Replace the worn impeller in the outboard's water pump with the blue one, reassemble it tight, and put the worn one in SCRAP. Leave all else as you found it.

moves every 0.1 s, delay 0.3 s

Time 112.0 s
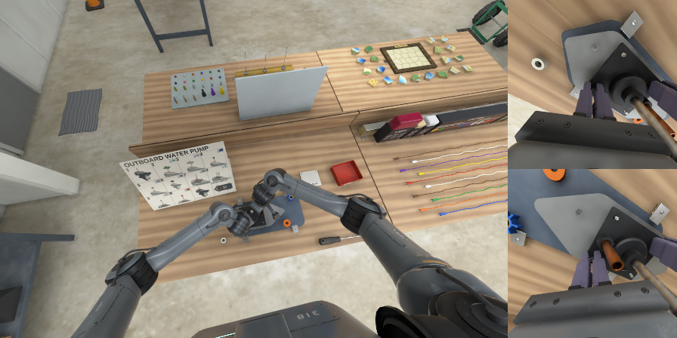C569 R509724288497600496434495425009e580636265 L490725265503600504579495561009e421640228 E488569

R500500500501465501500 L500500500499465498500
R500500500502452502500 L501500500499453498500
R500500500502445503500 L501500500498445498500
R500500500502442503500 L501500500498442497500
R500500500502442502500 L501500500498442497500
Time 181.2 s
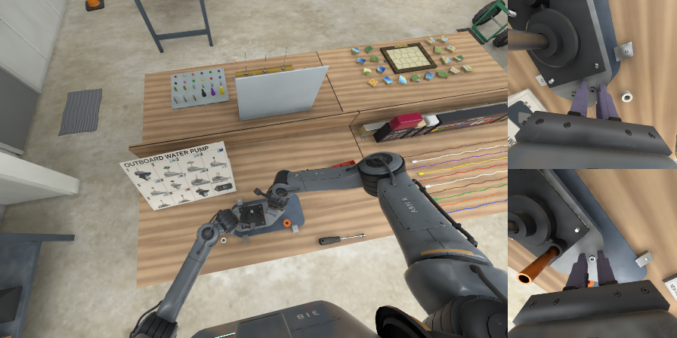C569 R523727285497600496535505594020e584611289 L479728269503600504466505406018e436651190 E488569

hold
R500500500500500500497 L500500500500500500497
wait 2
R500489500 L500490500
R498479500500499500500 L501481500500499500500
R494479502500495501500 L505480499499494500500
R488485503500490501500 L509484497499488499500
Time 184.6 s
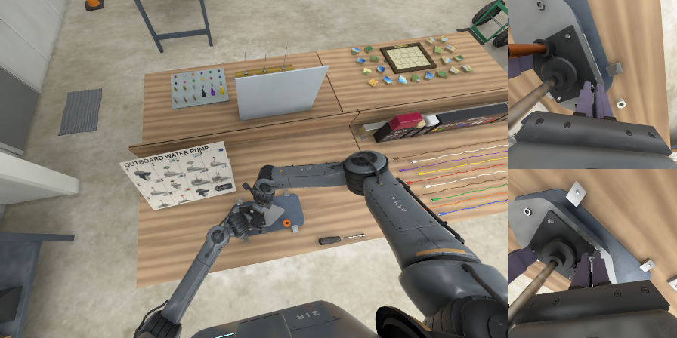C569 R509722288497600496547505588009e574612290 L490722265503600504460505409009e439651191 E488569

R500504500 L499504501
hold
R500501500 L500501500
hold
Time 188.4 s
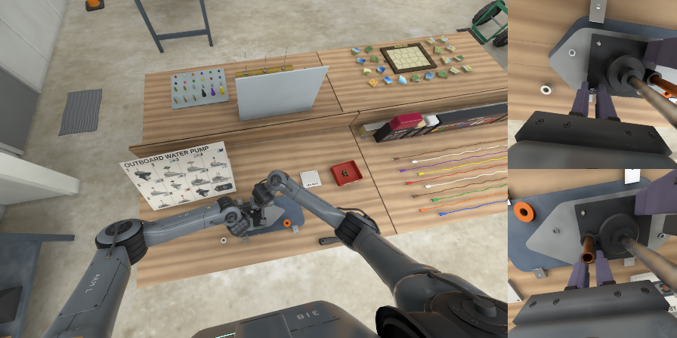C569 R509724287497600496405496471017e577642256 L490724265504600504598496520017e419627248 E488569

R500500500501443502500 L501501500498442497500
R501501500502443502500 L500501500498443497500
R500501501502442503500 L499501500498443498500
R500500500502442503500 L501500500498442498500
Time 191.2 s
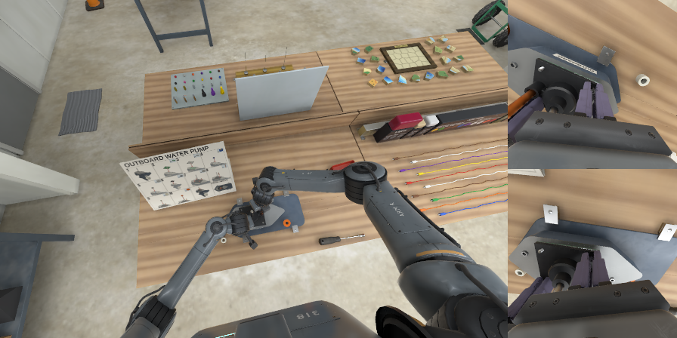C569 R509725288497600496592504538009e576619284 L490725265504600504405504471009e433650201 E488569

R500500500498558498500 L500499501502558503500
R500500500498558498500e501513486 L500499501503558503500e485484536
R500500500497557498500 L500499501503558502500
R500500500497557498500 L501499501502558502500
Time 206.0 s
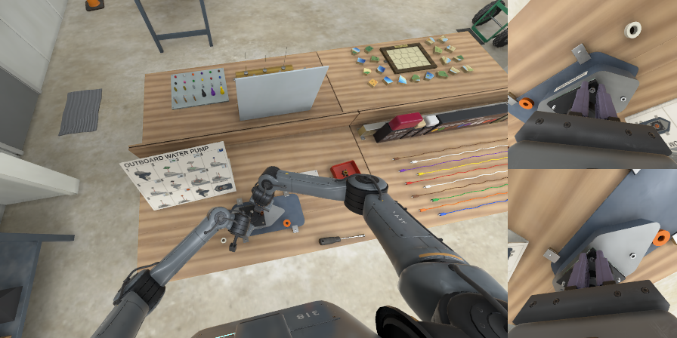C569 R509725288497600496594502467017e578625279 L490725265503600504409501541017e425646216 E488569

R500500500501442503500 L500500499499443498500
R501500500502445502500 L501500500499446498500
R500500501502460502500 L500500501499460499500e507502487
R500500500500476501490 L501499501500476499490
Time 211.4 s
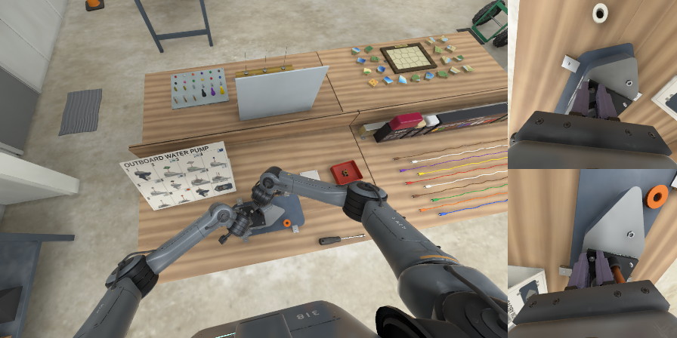C569 R509725288497600496564499423017e579629275 L490725265504600504444499583017e422642224 E488569

R500500500501442502500 L500500499498442498500
R500500500502442503500 L501500500499443498500
R500500500502442503500 L500500500499444498500
R500500500501446502500 L500500500499446498500e510502478
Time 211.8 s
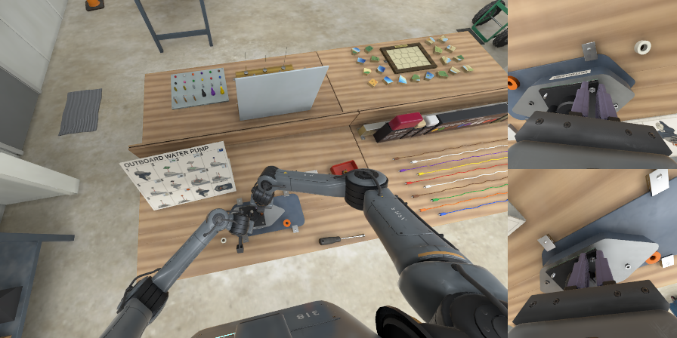C569 R509724288497600496600503499017e577621283 L490725265503600504400503509017e429648210 E488569

R500499500501460502500 L500500500499460498500
R500499501501475501490 L500499501500476499490
R500500500500488500500 L500500500500488500500
R499500500500495500500 L500500500500496500500
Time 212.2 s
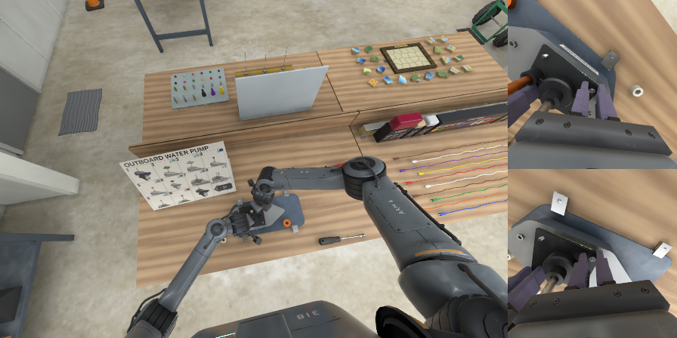C569 R509725288497600496566505575017e573614288 L490725265503600503428504431017e435651197 E488569

hold
R500500500500502500500 L500500500501502500500
R500500500500513500500 L500500500501512500500
R500500500499526499500 L500500500501525501500
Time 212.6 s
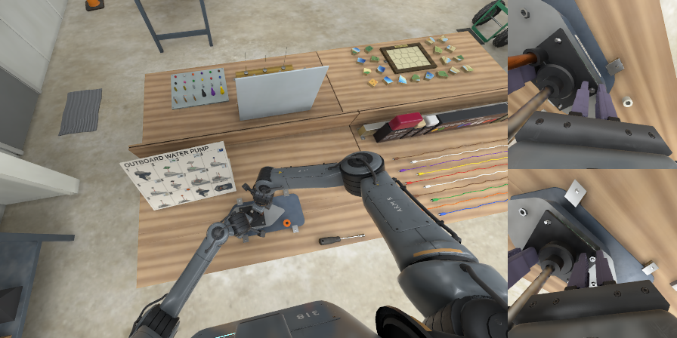C569 R509725288497600496546505589013e572612290 L490725265503600504447505416013e437651194 E488569

R500500500499541498497 L500500500501540502497e491499518
R500500500498553498500 L500500500502551502500
R500500499498558498500 L500500500502555502500
R500500499498559498500 L500500500502556503500e483492533
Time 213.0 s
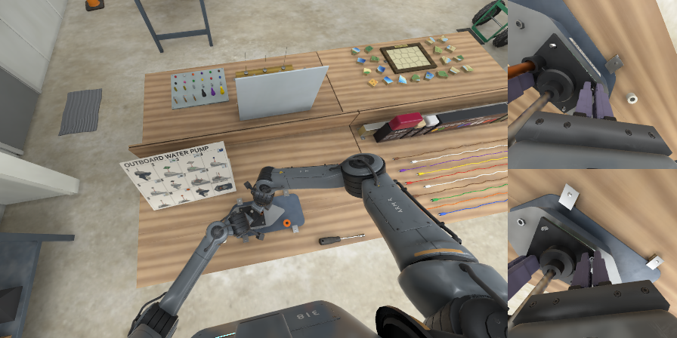C569 R509725288497600496562505578009e573614288 L490725265503600504432505427009e435651196 E488569

R500500499498558498500 L500499500502556503500
R500500499498558497500 L500499500502556502500
R500500499498559497500 L500499500502557502500
R499500499498558498500e502513487 L500499500503556503500
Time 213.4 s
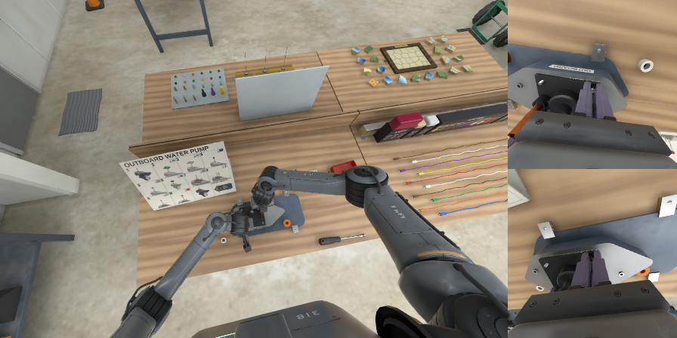C569 R509724288496600496600504505009e577621282 L490725265503600504400503499009e429649208 E488569

R499500499498558498500 L500499500503556503500
R499500499497559498500 L500499500502556503500e490482532
R499500499497559498500 L500499500502556503500
R499500499498559498500 L500499500502556502500
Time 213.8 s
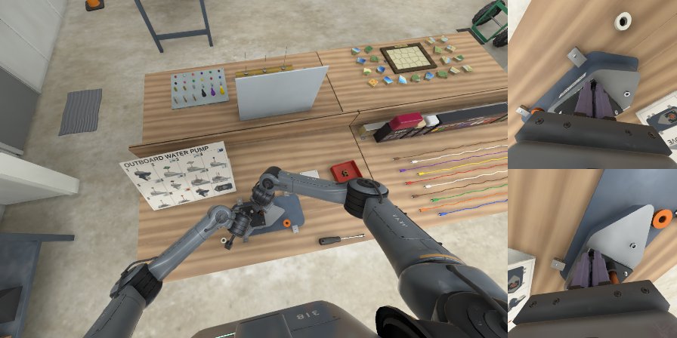C569 R509725288497600497568500426009e579628276 L490725265504600504434499575009e423643222 E488569

R499500499498558498500 L500499500502555502500
R499500499497558498500 L500499500503556503500
R499500499497558498500 L500499500503556503500
R499500499497556498500 L500499500502554503500
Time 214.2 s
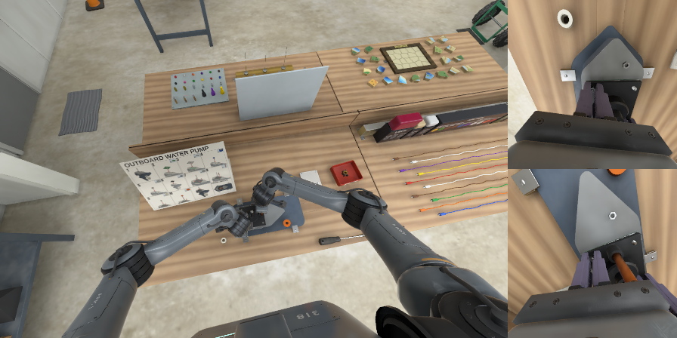C569 R509725288497600497485496401009e580634268 L490725265504600504513496599009e419636235 E488569

R499500499498546498500 L500499500502544502500
R499500499498534498508 L500499500501532501508
R499500499499519499500 L500499500501518501500
R499500499500507500500 L500499500501508501500
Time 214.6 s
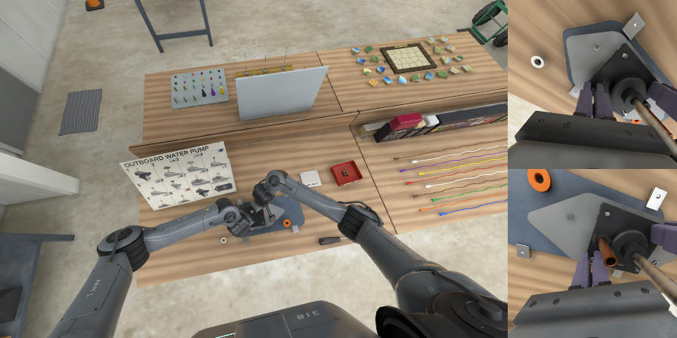C569 R509725288497600496415495448009e578640259 L490725265504600504583495556009e419629245 E488569

hold
R499500500500497500500 L500500500500497500500
R500500500500484501500 L500500500499483499500
R500500500501468502500 L500500501499468498500
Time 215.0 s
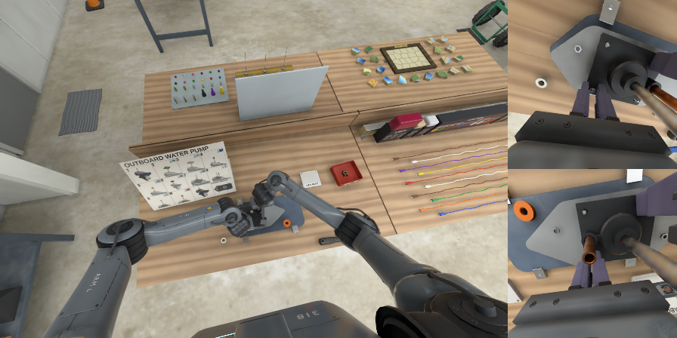C569 R509725288497600496402496480012e577643255 L490725265503600504596496527017e419626249 E488569

R501500501501454502500 L500500500499454498500e498513484
R500499500501447502500 L499500500498447498500
R500499501501451502500e503487521 L499500500498451498500
R500500500501460502483 L500501500499460499483
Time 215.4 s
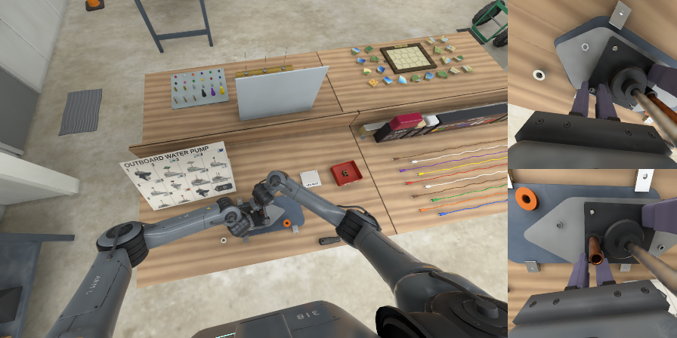C569 R509725288497600496410495456017e578641258 L490725265504600504587495550017e419628246 E488569

R501500500501476501500 L501500500500476499500
R501500500500491500500 L501500500500491499500
R500500500500498500500 L499500500500498500500
R499500500500501500500 L500500500500501500500
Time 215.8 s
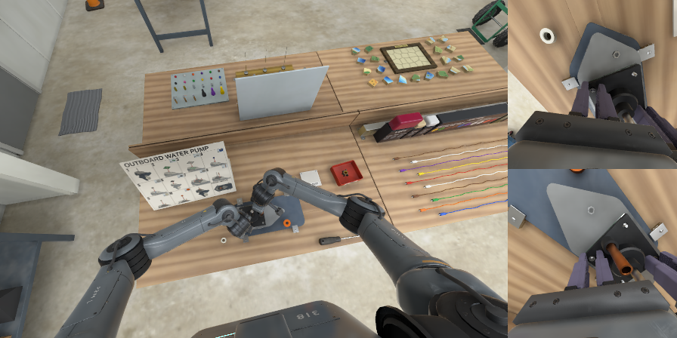C569 R509724288497600496461495408017e579636266 L490725265503600504533495594017e419634238 E488569

R499500499500510500500 L500500500500510501500
R499500499499521499500 L500500500501521501500
R499500499499538499500 L500500500501537501500
R499500499498552498500 L500500500502552502500
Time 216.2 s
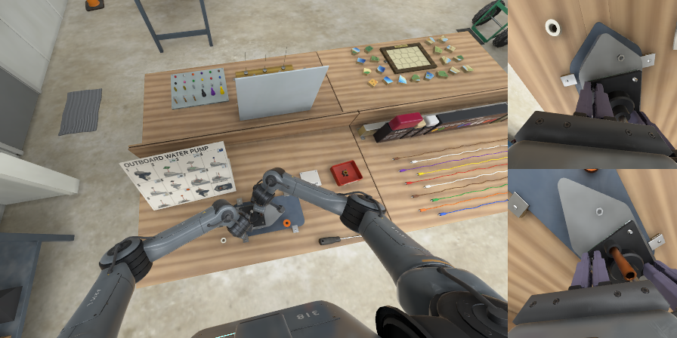C569 R509725288497600496468495405009e579635267 L490725265504600504525495597009e419635237 E488569

R499500500498558498500 L500500500503558503500
R499500500498557498500 L500500501503556503500
R499500500498545498500 L500500501502544502500
R499500500498531499500 L500500501501530501500
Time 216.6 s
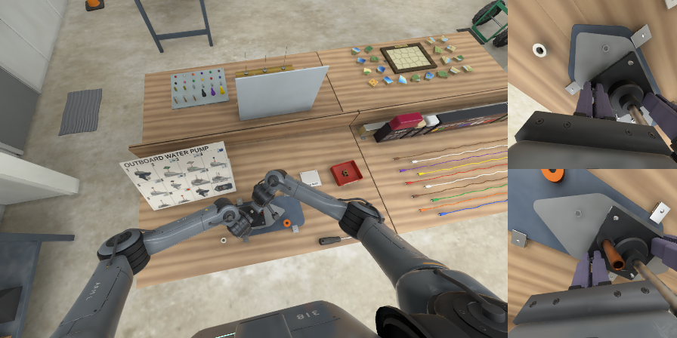C569 R509725288497600496425495434009e579639261 L490725265504600504571494571009e418630243 E488569

R499500500499517500500e499502495 L500500501501516501500
hold
hold
hold
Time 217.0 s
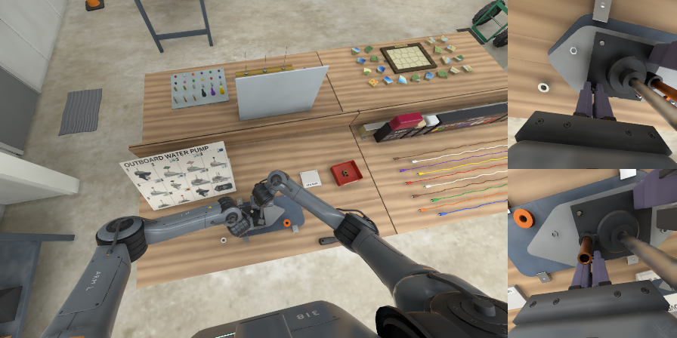C569 R509725288497600495400497493009e576643254 L490725265504600504599496513009e420624251 E488569

R499500500500501500510 L500500500500501500510
R499500500500501500508 L500500500500501499508
hold
hold
R500500500
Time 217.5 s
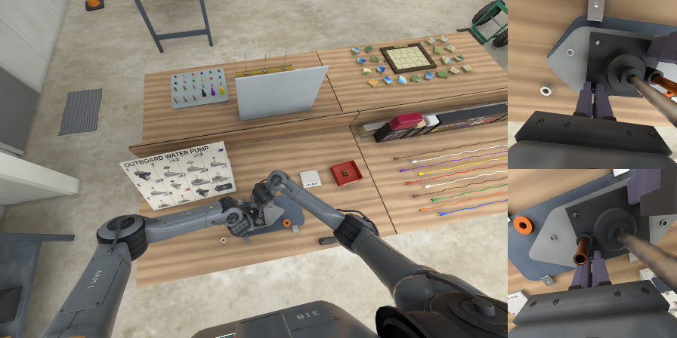C569 R509725288497600496400497498009e576643254 L490725265503600504600497509009e420624251 E488569

L500500500500500500500
R501495500 L500495500
R501487500500499500500 L500487500500499500500
R504485501501489500500 L496485500500490500500
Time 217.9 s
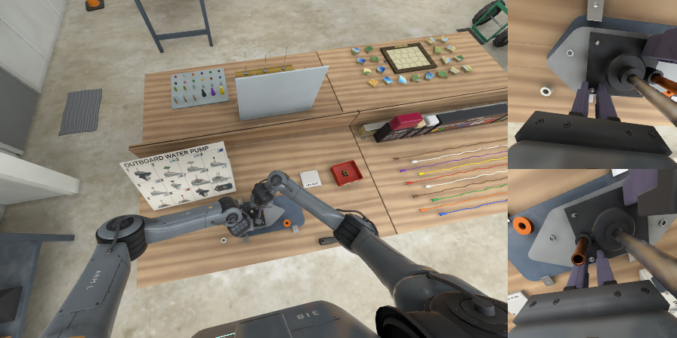C569 R509725288497600495400497498019e576643254 L490725265504600504600496508017e420624251 E488569

R509491502502473501500 L491491499499474500500
R515496503502460500500 L487497496497461500500
R518499503502452500500 L484498496497453500500e487509483
R518499504502448500500 L482499497498449500500e487508482
